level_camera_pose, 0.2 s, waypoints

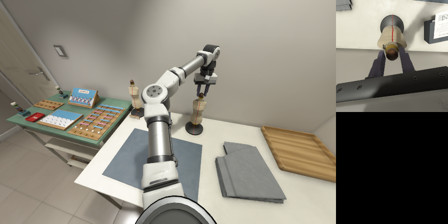R 201 351 581, 0 100 0, -100 0 -1, 32. Base. Head 9 40. Camera 657, 0 65 76, 100 0 0
R550588395500600500400500499032 B500500500 E500500

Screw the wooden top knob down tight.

R550588395500600500410500456032
